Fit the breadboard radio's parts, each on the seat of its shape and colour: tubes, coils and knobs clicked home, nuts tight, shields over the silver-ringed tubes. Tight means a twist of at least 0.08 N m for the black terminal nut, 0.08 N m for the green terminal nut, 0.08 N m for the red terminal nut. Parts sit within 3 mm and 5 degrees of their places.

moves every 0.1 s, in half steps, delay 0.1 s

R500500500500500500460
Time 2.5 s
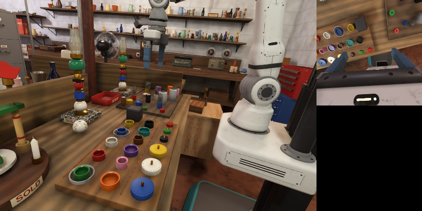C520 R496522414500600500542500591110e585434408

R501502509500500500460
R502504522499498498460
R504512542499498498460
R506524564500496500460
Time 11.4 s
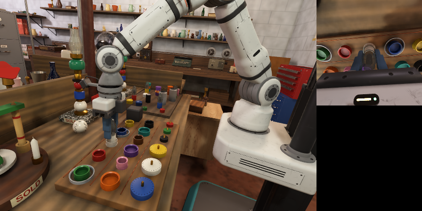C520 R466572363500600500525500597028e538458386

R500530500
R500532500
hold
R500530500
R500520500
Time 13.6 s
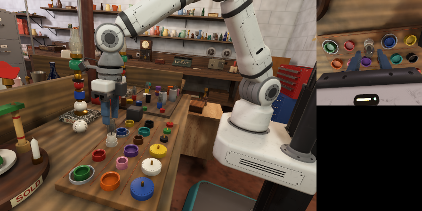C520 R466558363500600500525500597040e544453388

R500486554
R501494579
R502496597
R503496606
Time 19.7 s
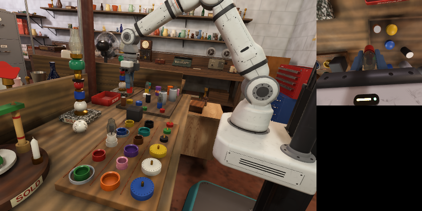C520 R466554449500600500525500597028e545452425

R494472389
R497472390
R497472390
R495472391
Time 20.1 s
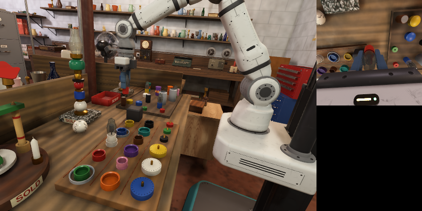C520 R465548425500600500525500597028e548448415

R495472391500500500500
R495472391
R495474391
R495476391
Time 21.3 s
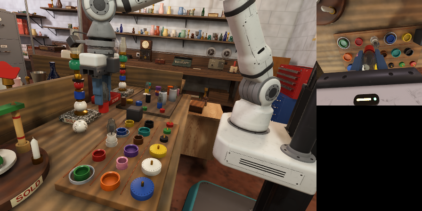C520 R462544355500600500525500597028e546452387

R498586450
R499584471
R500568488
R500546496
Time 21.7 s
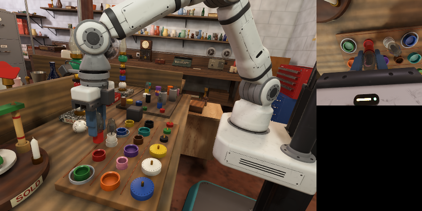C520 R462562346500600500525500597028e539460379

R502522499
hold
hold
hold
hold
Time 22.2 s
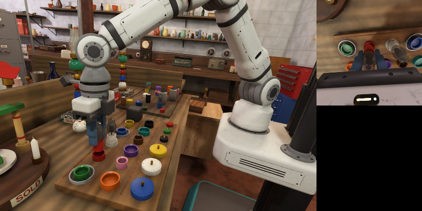C520 R462566345500600500525500597028e537462378

hold
R500508500
R502516499
R502520499
R500516500
R500516500
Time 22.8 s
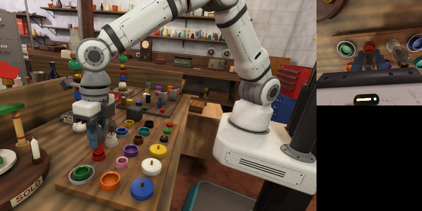C520 R462569345500600500525500597028e536463378

R500520500
R500522500
R500524500
R500528500
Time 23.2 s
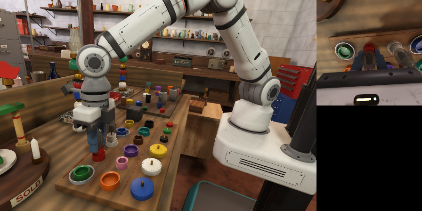C520 R462572345500600500525500597028e535464377

R500532500
hold
hold
R500520500
R500508500
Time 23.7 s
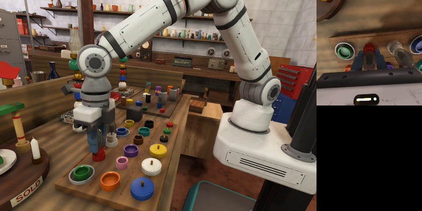C520 R462572345499600500525500597028e535464377

R500502500
R500496500
hold
hold
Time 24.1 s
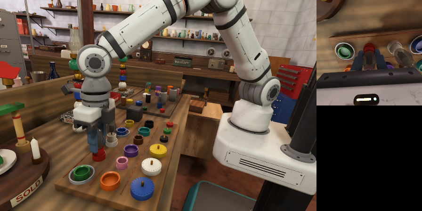C520 R462572345500600500525500597028e535464377

R500496500500500500512
hold
hold
R500498500
hold
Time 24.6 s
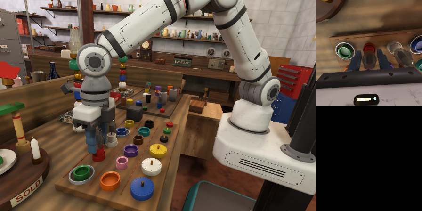C520 R462571345500600500525500597040e535464377

hold
R500490500
R500472500
R500452500
R501436502
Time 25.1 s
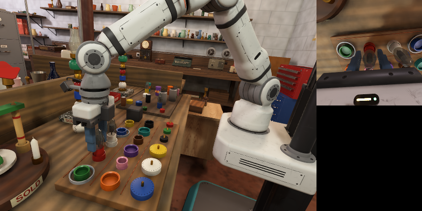C520 R462569345500600500525500597040e536463378

R502436503
R504452511
R510472529500500500503
R520484553
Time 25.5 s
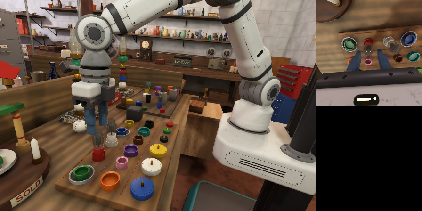C520 R462557346499600500525500597040e540458380

R531488575
R536490590
R539492600
R540492602
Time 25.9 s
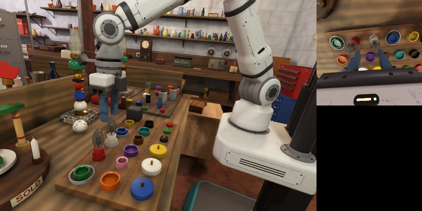C520 R468554361499600500525500597043e547451388

R540492602
R540492602
R540494602
R540494602
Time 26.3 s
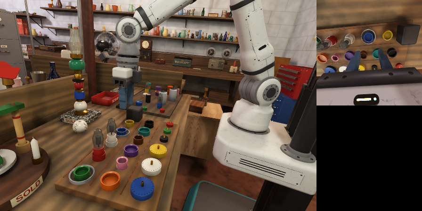C520 R477552385499600499525501597043e557443400

R539494600
R539494600
R539494603
R539496603
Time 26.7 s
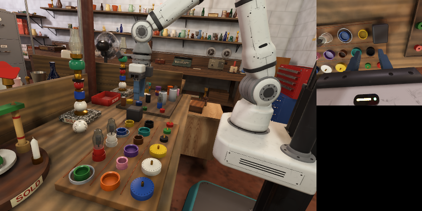C520 R485551404499600499525501597043e563440406

R540498602
R539500600
R539502600
R538504601
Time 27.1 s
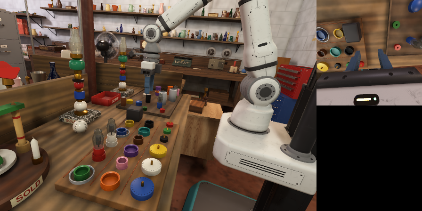C520 R493550426500600499525501597043e569438413

R538510601
R538514601
R536518595
R533522585
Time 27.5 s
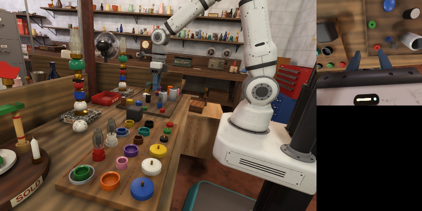C520 R501552448500600500525501597043e571438419

R525524569
R517522548
R509514527
hold
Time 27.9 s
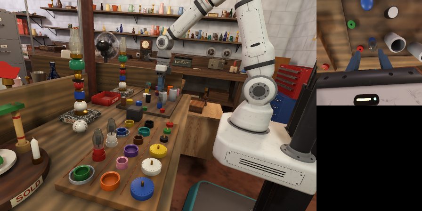C520 R507557463500600500525500597043e570440426

hold
R500500500
hold
R500506500
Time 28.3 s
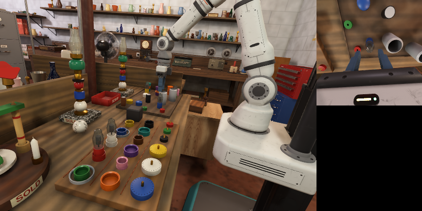C520 R507558464500600500525500597043e570440426

R498518501
R498538504
R499556503
R500562500
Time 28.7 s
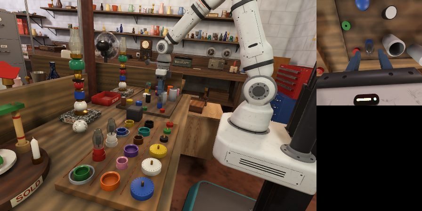C520 R507564465500600500525500597043e567441428

R502558499
R500548500
R500534500
R500520500
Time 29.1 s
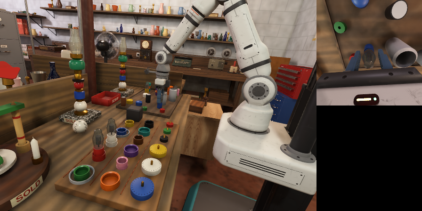C520 R507575465500600500525500597043e560445432

hold
hold
R502498499500500500460
R502500499500500500460
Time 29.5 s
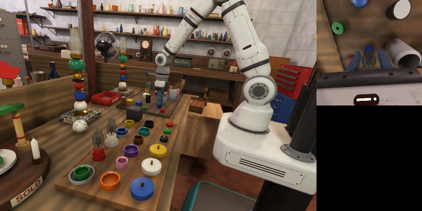C520 R507577465500600500525500597043e559446433

R500500500500500500460
R500500500500500500460
hold
hold
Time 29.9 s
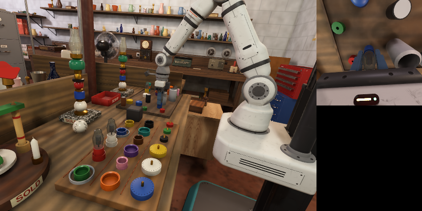C520 R507577464500600500525500597029e559446433

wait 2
R500480500
R498462497
R491442482
R484434463
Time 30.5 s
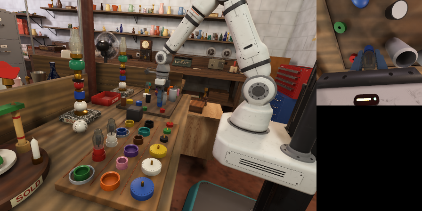C520 R507573464500600500525500597029e561445432

R474436441
R468446424
R461460412
R459468405
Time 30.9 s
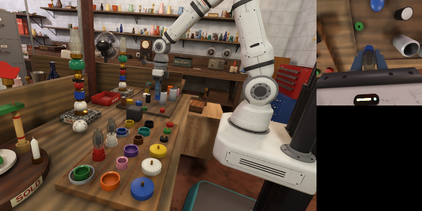C520 R502560453500600501525499597029e567440423

R458478404
R458482404
R458484404
R458486404
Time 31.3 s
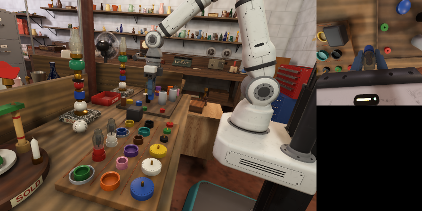C520 R493555432500600501525499597029e566439415

R457488402
R457492402
R457500402
R458508404
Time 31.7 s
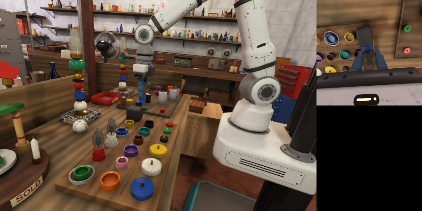C520 R484552411500600501525499597029e562441408

R459524405
R461538412
R465548423
R472548438
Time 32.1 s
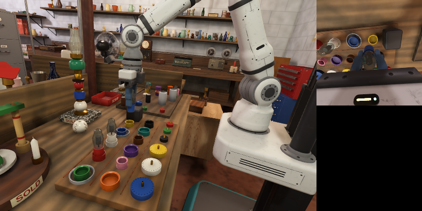C520 R476557391500600500525500597029e553446401

R480540456
R488528472
R494514487
hold
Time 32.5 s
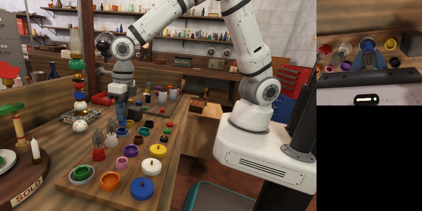C520 R471565381500600500525500597029e545451395

hold
hold
hold
R500508500
R500516500
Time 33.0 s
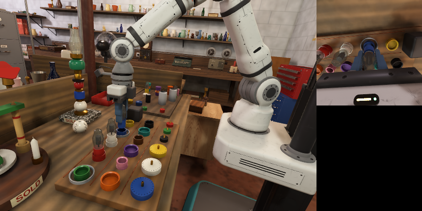C520 R471566381500600500525500597029e545451395

R500518500
R500516500
R500518500
R500520500
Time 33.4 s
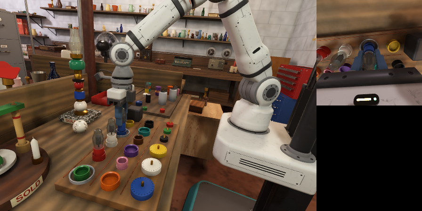C520 R471570381500600500525500597029e543452395

R500522500
R500522500
R500526500
R500530500
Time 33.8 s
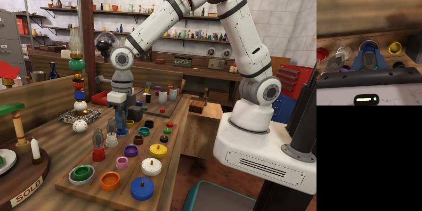C520 R471572380499600500525500597029e541454395

R500532500
R500530500
R500518500501500497500
R500508500
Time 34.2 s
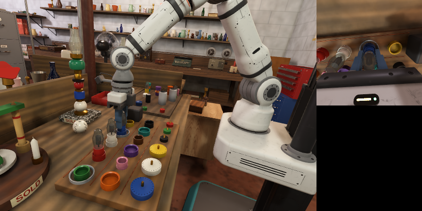C520 R471572380499600500525500597029e541454395

R500500500
R500494500
hold
hold
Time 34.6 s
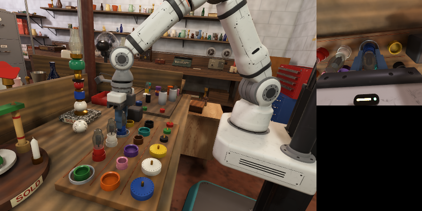C520 R471572380500600500525500597029e542454395

R500494500500500500512
hold
hold
hold
R501498502
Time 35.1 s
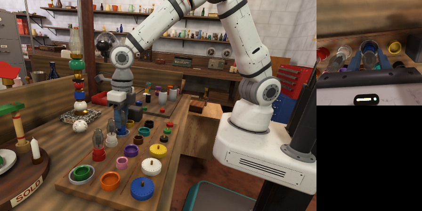C520 R471571380499600500525500597041e542453395

R501482502
R500462500
R500442500
R501434502
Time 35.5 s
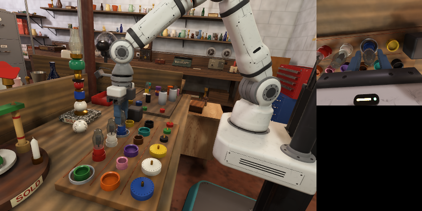C520 R471566381500600500525500597041e544452395

R502444508
R502464520502502499503
R503482543502506499500
R506490569500508500500
